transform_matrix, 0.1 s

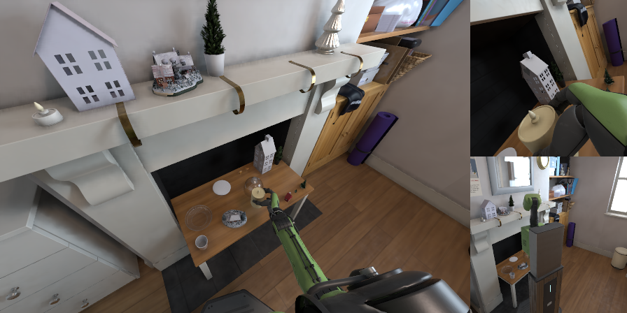R 554 -259 174, 70 50 -50, 58 -82 0, 61, tips 15 7 125, 23 84 125, 6 83 125, -10 44 55. Base. Head -14 45. Camera 129 -20 931, 69 -17 -70, -25 -97 0
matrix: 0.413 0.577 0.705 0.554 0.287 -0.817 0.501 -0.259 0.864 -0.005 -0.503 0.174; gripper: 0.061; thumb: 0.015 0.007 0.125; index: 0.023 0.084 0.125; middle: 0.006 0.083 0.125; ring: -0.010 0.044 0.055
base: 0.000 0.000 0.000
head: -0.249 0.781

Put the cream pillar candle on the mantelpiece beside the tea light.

matrix: 0.412 0.577 0.705 0.553 0.287 -0.817 0.501 -0.258 0.865 -0.004 -0.502 0.186; gripper: 0.047; thumb: 0.017 0.037 0.121; index: 0.023 0.070 0.124; middle: 0.006 0.069 0.122
head: -0.248 0.779
